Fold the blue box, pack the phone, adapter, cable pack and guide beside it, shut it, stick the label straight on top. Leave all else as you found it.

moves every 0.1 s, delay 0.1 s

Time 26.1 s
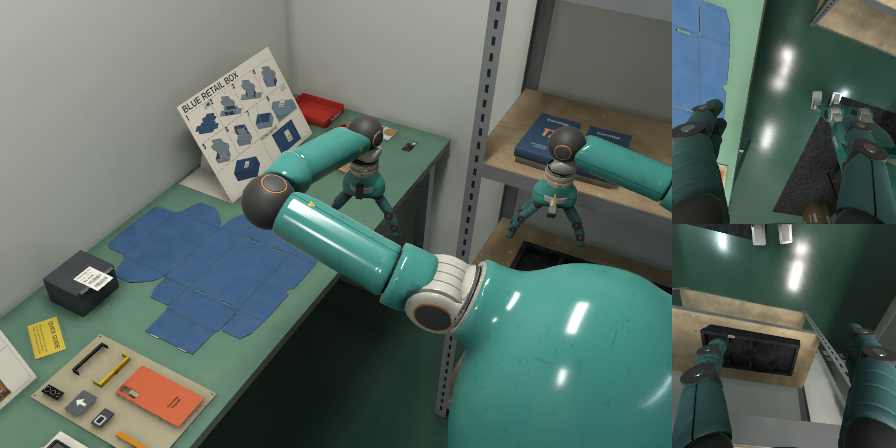C539 R611749545500600500404500527126t500425646i512574647m488574647e673703504 L511744547500600499596500472126t500575645i512426647m488426647e469680486

hold
R500506500499500500500e500511503 L500506500499500500500e507484501
R500518500498500501500e501531509 L501516501498501501500e521461503
R500527500498500501500e503546514 L502523502498501501500e529460506
R501524500e502546516 L502523502e527474504
R500513501502500499500e501537515 L500515501502499499500e521486497
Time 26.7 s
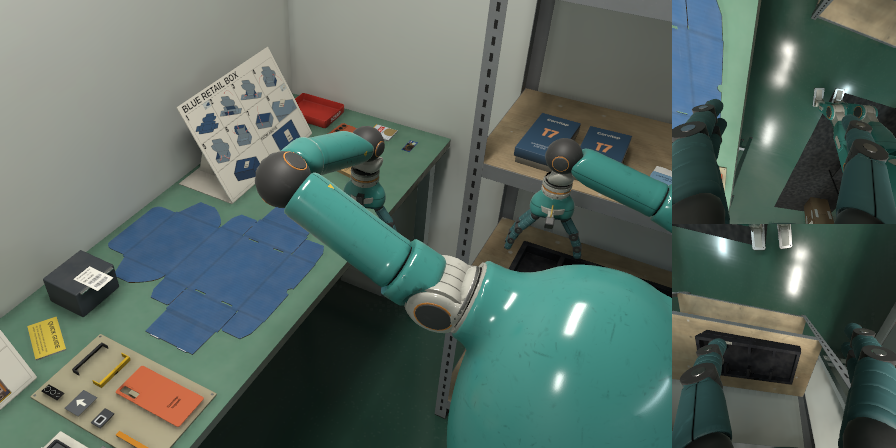C539 R611758544499600496404500527126t500425646i512574647m488574647e673715507 L512753547499600496596500472126t500575645i512426647m488426647e475670488

Re499525511 L499506499e513495492
R499496499502500499500 L499498499502500499500e504499492
R499495500
R500499500
hold
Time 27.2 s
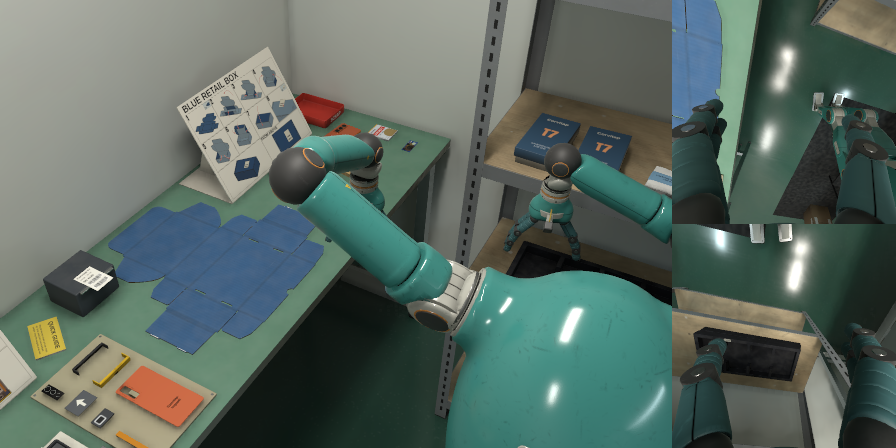C539 R610759545500600500404500528126t500425646i512574647m488574647e673726512 L511754547500600500596500472126t500575645i512426647m488426647e481666485

hold
B500500501
B501501506
B503503515
B506505526
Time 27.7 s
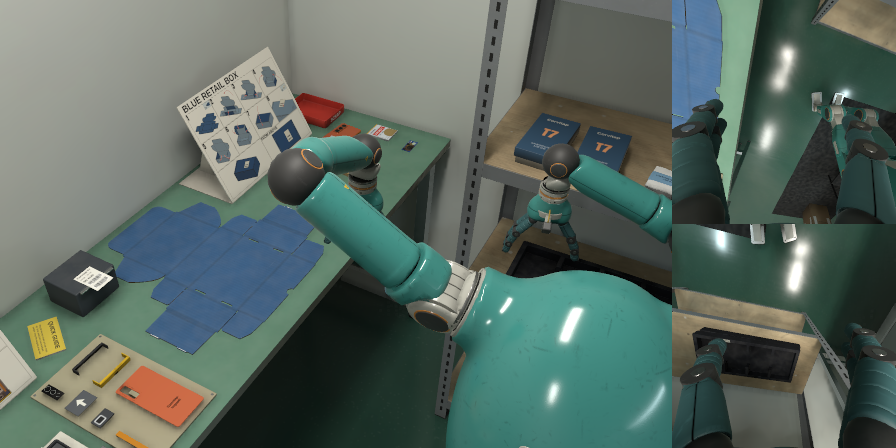C539 R609759545500600500404500526126t500425646i512574647m488574647e673726513 L510754546500600499596500473126t500575645i512426647m488426647e481667485

B508507536
B509509545
B511511553
B513512560
B514513566
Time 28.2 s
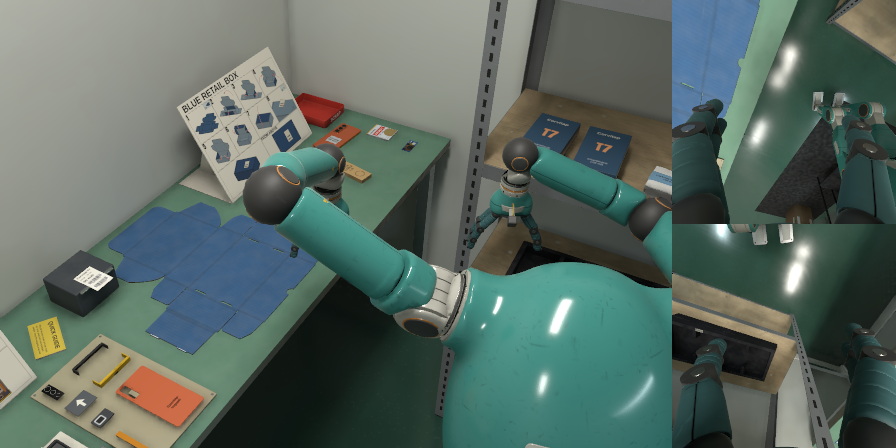C539 R588759551500600499401500510126t500425646i512574647m488574647e658726528 L490754536500600499599500490126t500575645i512426647m488426647e472667472

B514514571
B515515575
B515516578
B516516579
B516516579
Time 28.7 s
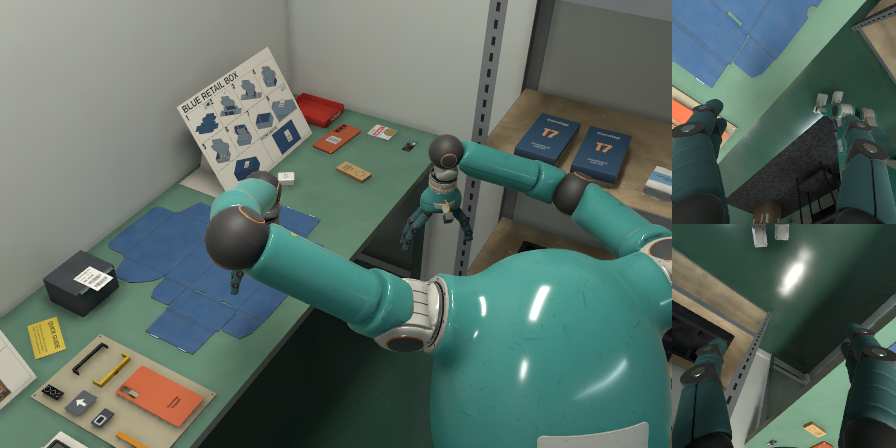C539 R549759554500600499402500482126t500425646i512574647m488574647e624726551 L460755512501600499598499518126t500575645i512426647m488426647e461667446

B515515577
B514515574
B514514569
B513513564
B512511557
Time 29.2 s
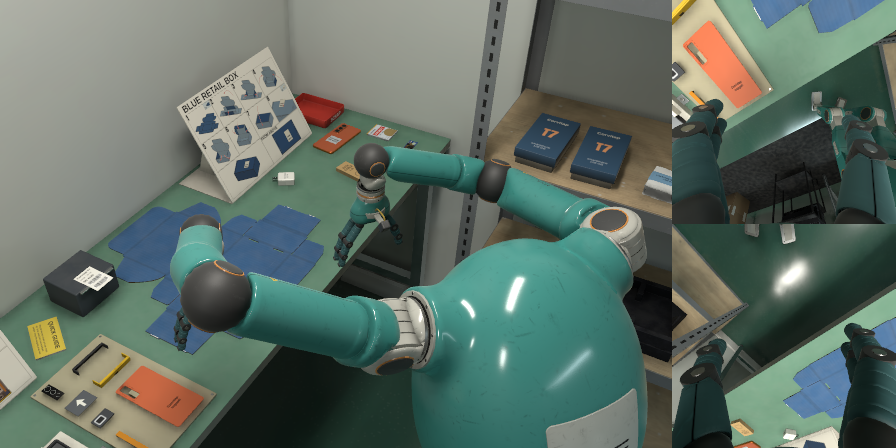C539 R512759545500600499411500455126t500425646i512574647m488574647e584726564 L437755480501600500589499545126t500575645i512426647m488426647e457667417

B510509549
B508508541
B507506532
B505504522
B502502511
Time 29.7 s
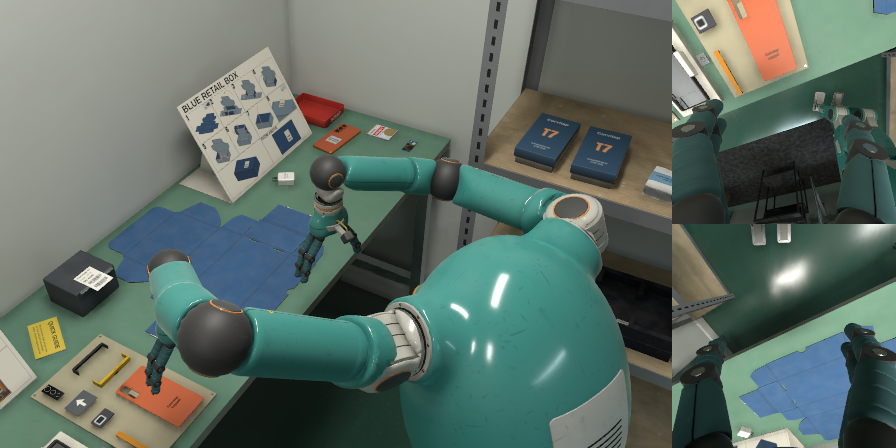C539 R492759536501600500419500441126t500425646i512574647m488574647e558726565 L429755459501600500581499559126t500575645i512426647m488426647e459667398

B502500506
B508497512
B517494525
L499501503500500500500 B525492539
B532490550
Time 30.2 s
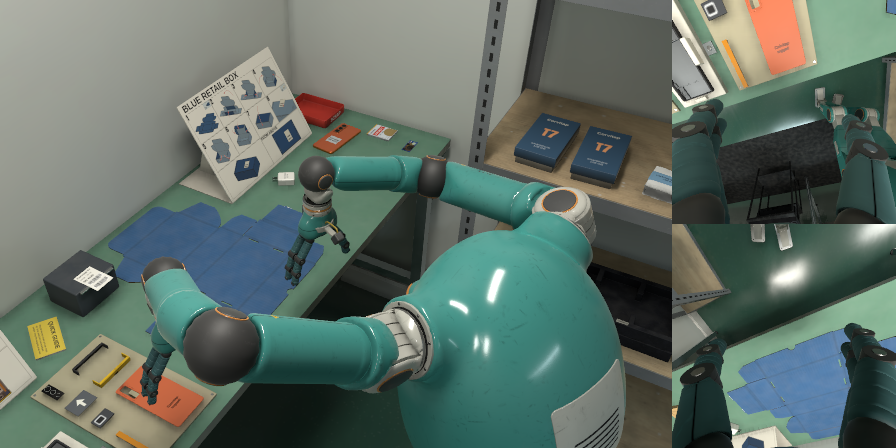C539 R486759535500600500423500436126t500425646i512574647m488574647e550726568 L428755455501600500577499564126t500575645i512426647m488426647e461667396

B539489560
B544488567
B546487572
B547487574
L500500499 B547487573
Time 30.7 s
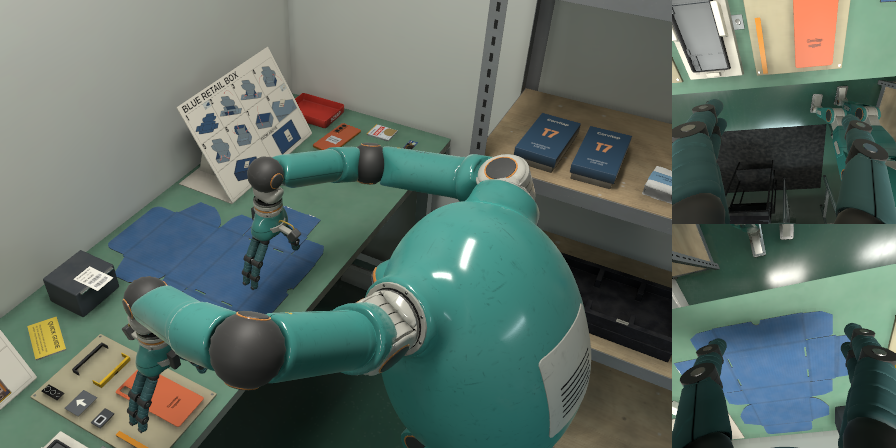C539 R459759535501600500441500419126t500425646i512574647m488574647e516726581 L423755443501600500559499581126t500575645i512426647m488426647e470666393

B545487570
B541488564
B536490556
B529491546
B522493535
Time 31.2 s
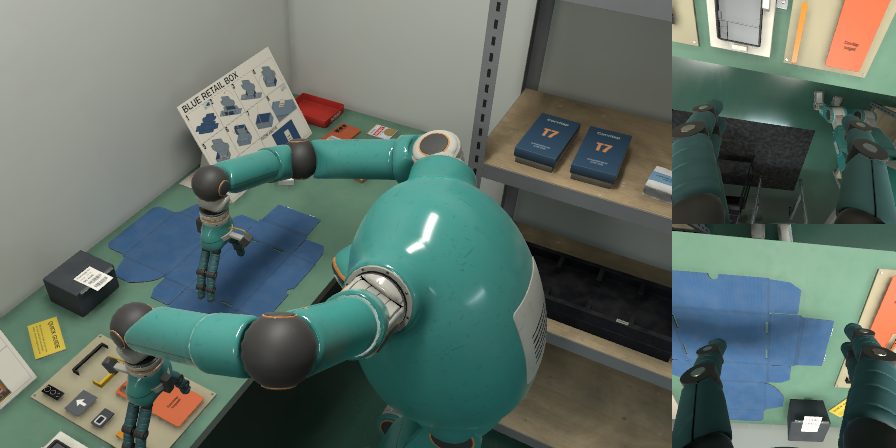C539 R435760527501600500463500407126t500425646i512574647m488574647e476726586 L422755429501600500538499593126t500575645i512426647m488426647e480666392

B514496522
hold
hold
hold
hold
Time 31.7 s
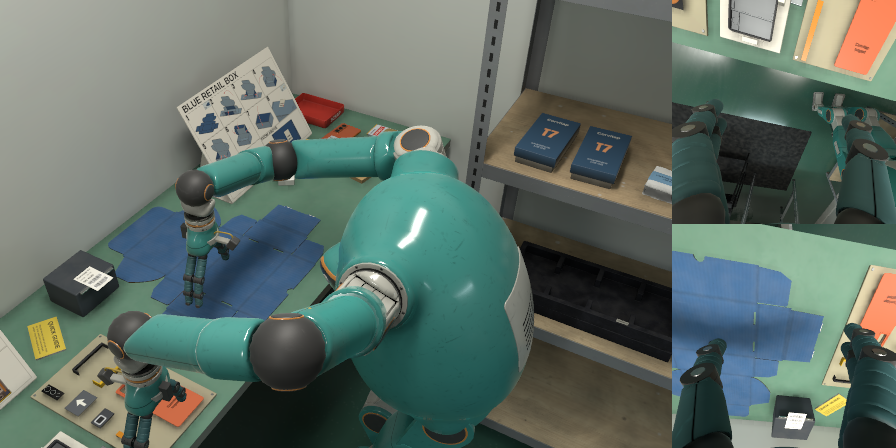C539 R430759524501600500468500405126t500425646i512574647m488574647e465726586 L422755425501600500533499595126t500575645i512426647m488426647e482666392

L499500501
hold
hold
hold
hold
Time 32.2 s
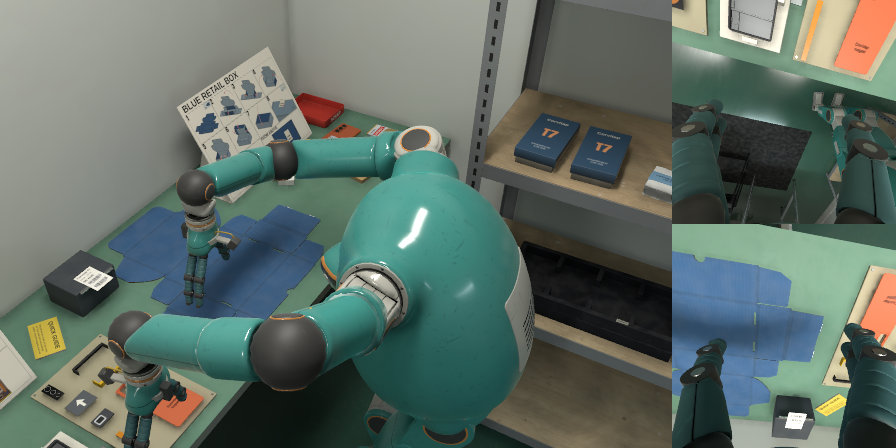C539 R430759525501600500468500405126t500425646i512574647m488574647e465726586 L422755426501600500533500595126t500575645i512426647m488426647e482666392

R498501500500501501500
R495502500499503503500
R491502500498506504500
R488503500497508506500e501498505
R484504500497510508500e501497507
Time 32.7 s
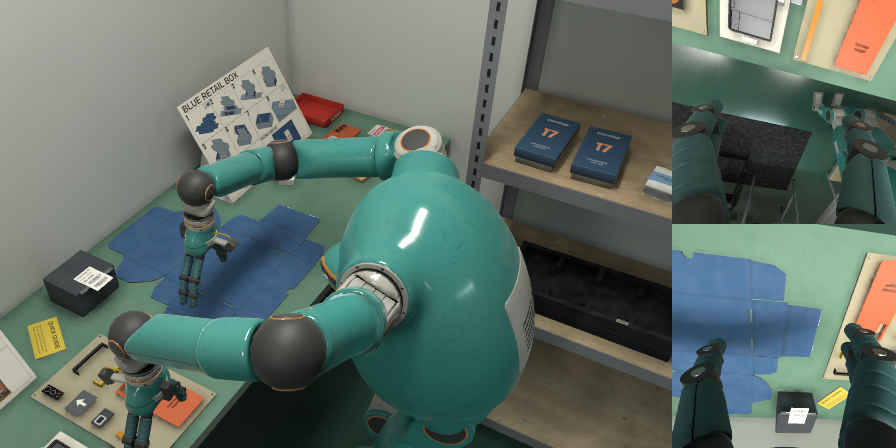C539 R427760524496600498462496408126t500425646i512574647m488574647e466727586 L422755426501600500533499595126t500575645i512426647m488426647e482666392

R480504500496512510500e502498508
R477504501494513511500e502499509
R474502502493514513500e503499511
R471502503492515514500e504499511
R468499503490516516500e504498512
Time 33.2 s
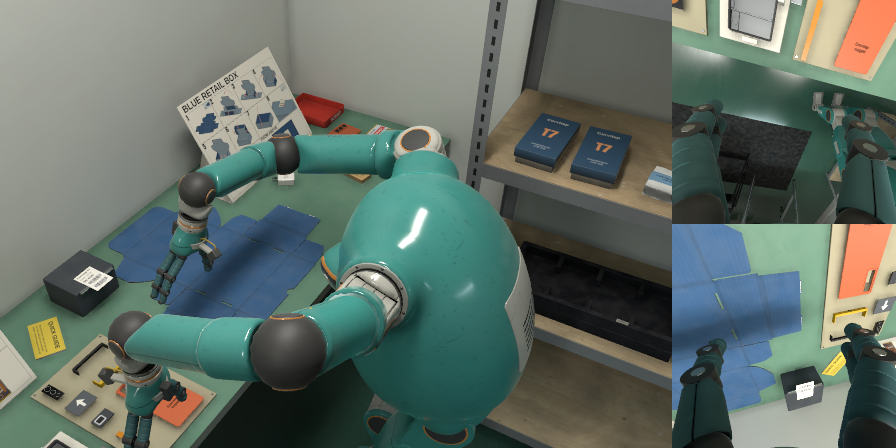C539 R414762525474596492443478421126t500425646i512574647m488574647e467726591 L422755426501600500533499595126t500575645i512426647m488426647e482666392

R467497504489516517500e505499514
R467495504487515518500e505500515
R467491505485514519500e506498516
R468489505484512519500e507498517
R471486505483510519500e508498517
